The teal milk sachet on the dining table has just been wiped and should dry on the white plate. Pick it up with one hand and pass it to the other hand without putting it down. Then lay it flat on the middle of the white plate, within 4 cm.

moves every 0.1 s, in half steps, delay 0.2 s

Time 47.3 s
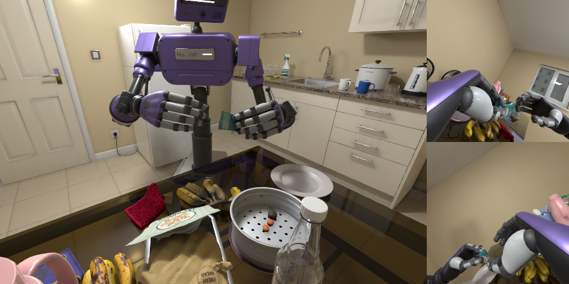C525 R484560446595531508520463409061t526539717i537625719m507625719r478626713l451629691e356601569 L530572447408525471484543589000t525432719i538407720m507412720r478412713l451409691e605634601

R434462496495504518500 L576498481495492462500e568458460
R443468498496502516500 L576498481496492464500
R451472497498502513500 L574500481496492464500
R462476498497502511500 L572506482496492464500
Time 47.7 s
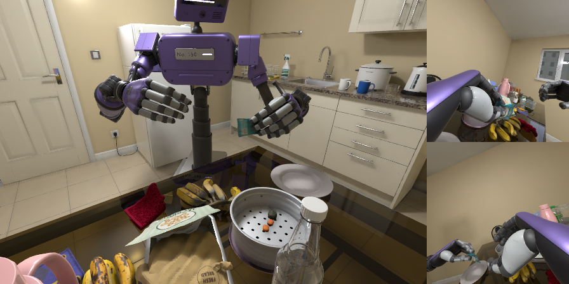C525 R469554445590543502520463409061t526539717i537625719m507625719r478626713l451629691e342592567 L547573442420548465492549587000t526432719i538407720m507412720r478412713l451409691e621625595

R469480501496502509500 L571508480496492464500
R482486501 L571510478495492462500
R492494502 L569514478495492462500
L565520479496494464500e535464476
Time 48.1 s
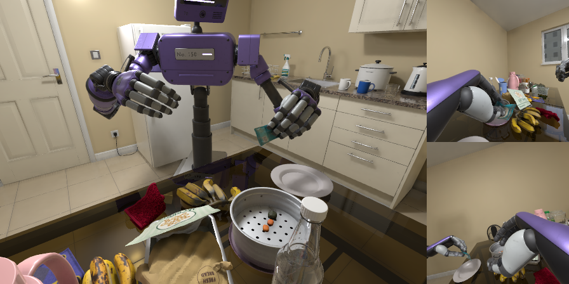C525 R462550444587549499520463409061t526539717i537625719m507625719r478626713l451629691e336587567 L564576436438567460501553585000t526432719i538407721m507412720r478412713l451409691e635615592

L563526480496492464500
L559534479496492464500
L555540480496492464500
L546550481494492464500
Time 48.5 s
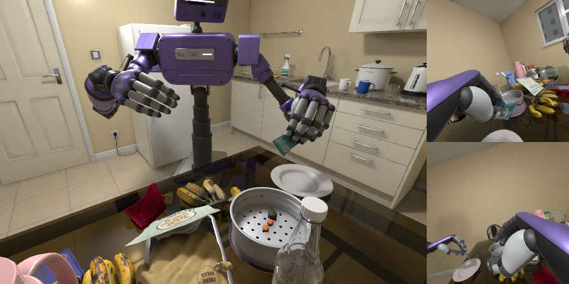C525 R462550444587548500521463410061t526539717i537625719m507625719r478626713l451629691e336587566 L579583431460580455512553584000t526432719i538407720m507412720r478412713l451409691e644607591

L538558481494492464500
L526566482494492464500
L515566485495494466500
L505562490497496476500
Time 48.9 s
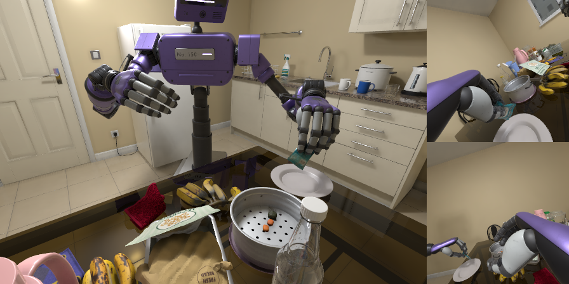C525 R462550444587548500521463409061t526539717i537625719m507625719r478626713l451629691e336587566 L589596425485586451521552583000t526432719i538407721m507412720r478412713l451409691e646605592

L500550494
L499530498
L499512502498500501500
hold
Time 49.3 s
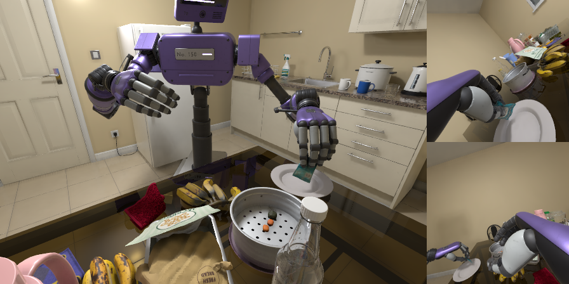C525 R462550444587548500521463409061t526539717i537625719m507625719r478626713l451629691e336587566 L591607423496586450525550583000t526432719i538407721m507412720r478412713l451409691e644608593

hold
hold
L500498500
hold
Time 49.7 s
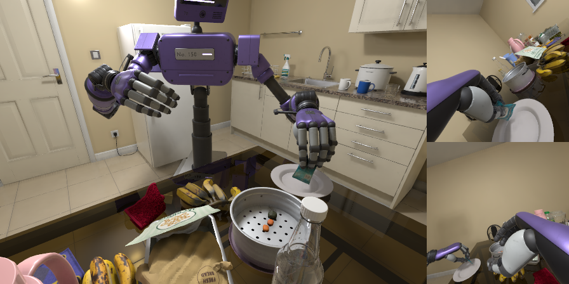C525 R462550444587548500521463409061t526539717i537625719m507625719r478626713l451629691e336587566 L591607423496586449525550583000t526432719i538407721m507412720r478412713l451409691e643609594

hold
L501498504
hold
hold
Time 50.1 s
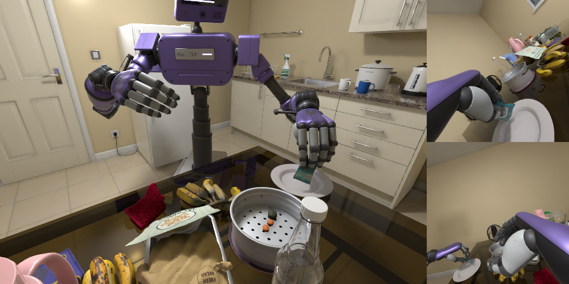C525 R462550444588548500521463409061t526539717i537625719m507625719r478626713l451629691e336587566 L591607423496586449525550583000t527431718i538406721m507412719r478412713l451409691e644608594

hold
hold
hold
hold
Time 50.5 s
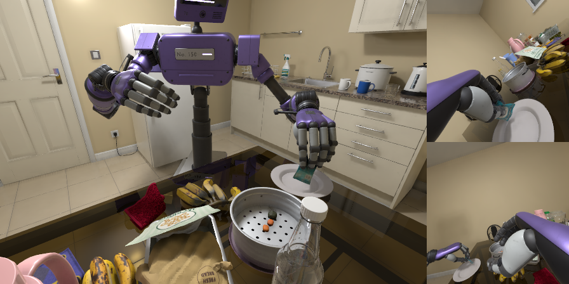C525 R462550444588548500521463409061t526539717i537625719m507625719r478626713l451629691e336587566 L591607423496586449525550583000t527431718i538406721m507413719r478412713l451409691e644608594

hold
hold
hold
hold
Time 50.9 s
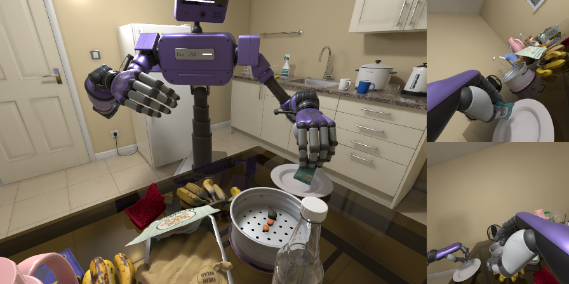C525 R462550444588548500521463409061t526539717i537625719m507625719r478626713l451629691e336587566 L591607423496586449525550583000t528430718i538405721m507413719r478412713l451409691e644608594

hold
hold
hold
L495516505498496494500
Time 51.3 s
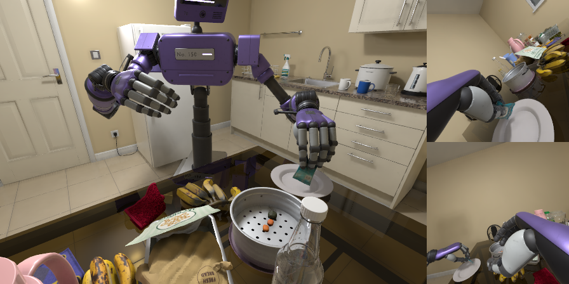C525 R462550444588548500521463409061t526539717i537625719m507625719r478626713l451629691e336587566 L591607423496586449525550583000t528430718i538405721m507413720r478412713l451409691e644608594

L491534511497492488500
L494538523497494490500
L504528528
L509524533
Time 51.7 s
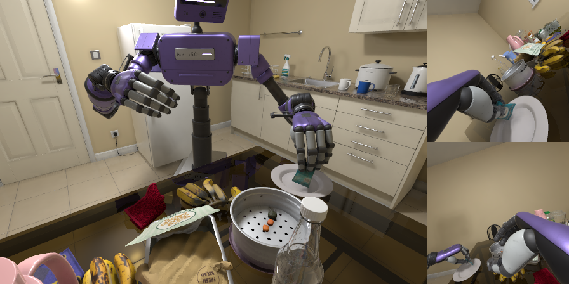C525 R462551444587548500521463409061t526539717i537625719m507625719r478626713l451629691e337587566 L590613425502585448525550583000t528430718i538405721m507413720r478412713l452409691e639613597

L509528531
L508530527
L509526523
L507520519
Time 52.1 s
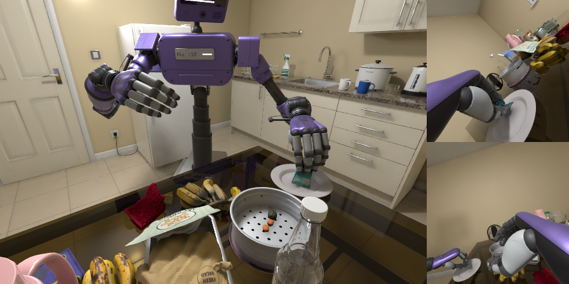C525 R462550444587548500521463409061t526539717i537625719m507625719r478626713l451629691e336587566 L592618431502585447525551582000t528430718i538405721m507412720r478412713l452409691e640615606

L504516513
L500508508
hold
L501498504
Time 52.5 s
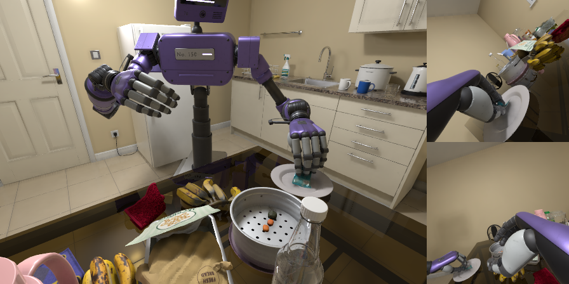C525 R462550444587548500521463409061t526539717i537625719m507625719r478626713l451629691e336587566 L593622434502585447525551583000t527430718i538404721m507412720r478412713l451409691e640615610

hold
hold
hold
hold
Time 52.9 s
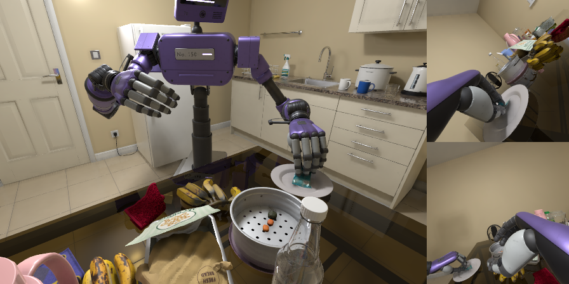C525 R462550444587548500521463409061t526539717i537625719m507625719r478626713l451629691e336587566 L593622434502585448525550583000t528429718i538404721m507412720r478412713l451409691e641615610

Lt500485495i498513495m500503497r500498500l500498500
Lt499500498i499500498m500491499r499488501l499489501
Lt499520500i499483499m500477500r499474502l500477501
Lt499529500i500477499m500470500r500467502l500470500
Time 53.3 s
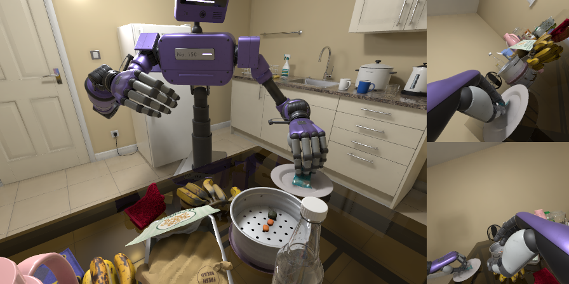C525 R462550444588548500521463409061t526539717i537625719m507625719r478626713l451629691e336587566 L593622434502585448525550583000t528429717i537404721m507410719r478409713l451406692e641615609

Lt499530500i500478499m500475499r501478499l501479499
L501498502t499515500i500487499m500486500r501489498l501488499
Lt500508500m500495500l500495499
Lt500504501m500499501
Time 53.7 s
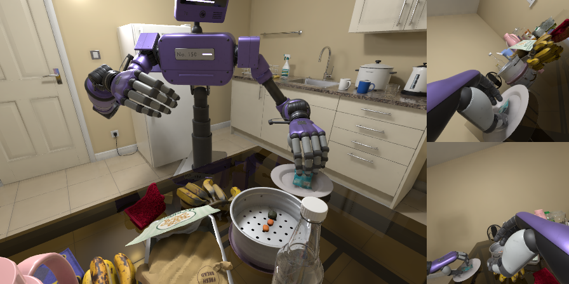C525 R462550444588548500521463410061t526539717i537625719m507625719r478626713l451629691e336587566 L593622434502585448525550583052t526457717i537380719m507378719r478378713l452376691e641615609

Lt500504501l500498500
hold
hold
L501502502
L501500502t500504501
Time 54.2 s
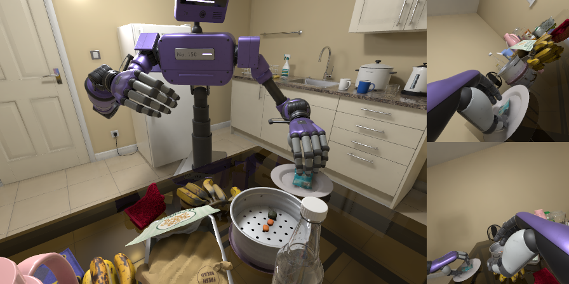C525 R462550444588548500521463409061t526539717i537625719m507625719r478626713l451629691e336587566 L593622434502585448525550583055t526458717i537377719m507377719r478376713l452373691e641615609

L501498504
L502496506
L502494508t501503501
L503490512
L504484515t501501500
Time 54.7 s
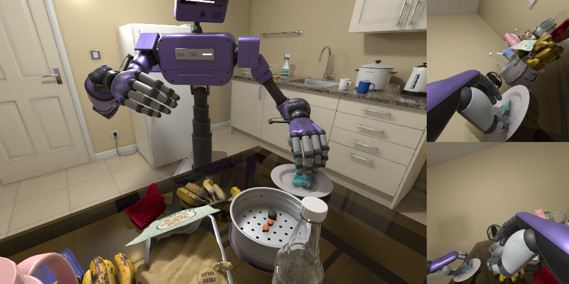C525 R462550444588548500521463409061t526539717i537625719m507625719r478626713l451629691e336587566 L593621434502585448525550583057t526460718i537377719m507377719r478376713l452373691e641615609

L508474521t500498499e501498489
L508462527t500497499
L510450535
L514432542
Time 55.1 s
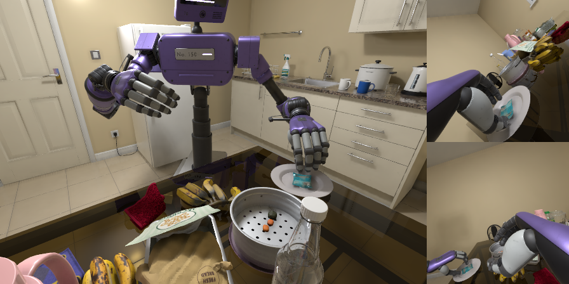C525 R462550444588548500521463410061t526539717i537625719m507625719r478626713l451629691e337588566 L594617438502585447525551583058t527461718i537377719m507377719r478376713l452373691e643614612

L514422548
L514414550
L513416546
L512426540
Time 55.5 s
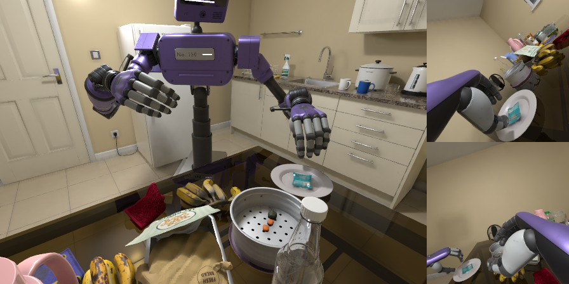C525 R462550444588548500521463410061t526539717i537625719m507625719r478626713l451629691e337588566 L596603447502584446525551582056t527460718i537377719m507377719r478376713l452373691e649609616

L509446531
L504472515
hold
hold
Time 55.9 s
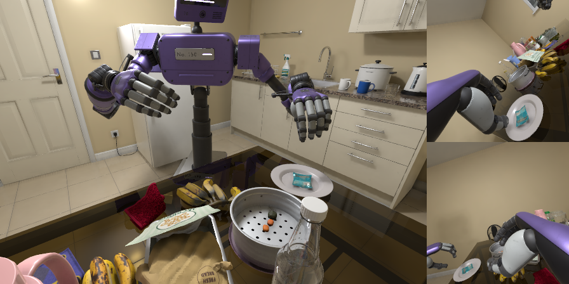C525 R462550444588548500521463410061t526539717i537625719m507625719r478626713l451629691e337588566 L599589454502585447525551582056t527460718i537377719m507377719r478376713l452373691e654604616

hold
hold
hold
hold
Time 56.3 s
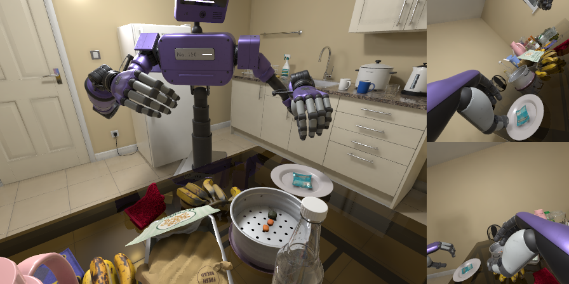C525 R462550444588548500521463410061t526539717i537625719m507625719r478626713l451629691e336588566 L599589454502585448525550583056t527460718i537377719m507377719r478376713l452373691e654604615

hold
hold
hold
hold
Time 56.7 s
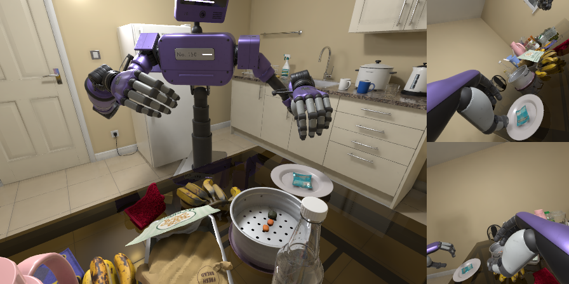C525 R462550444588548500521463409061t526539717i537625719m507625719r478626713l451629691e336588566 L599589454502585448525550583056t527460718i537377719m507377719r478376713l452373691e654604615

hold
hold
hold
hold
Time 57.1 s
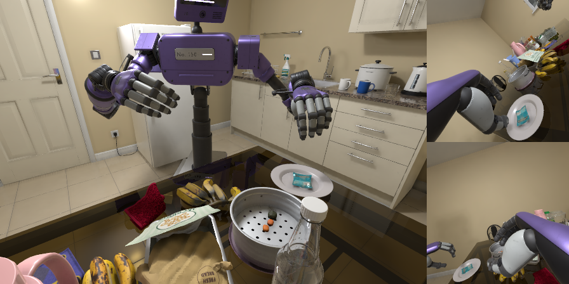C525 R462550444587548500521463409061t526539717i537625719m507625719r478626713l451629691e336588566 L599589454502585448525550583056t527460718i537377719m507377719r478376713l452373691e654604615

done
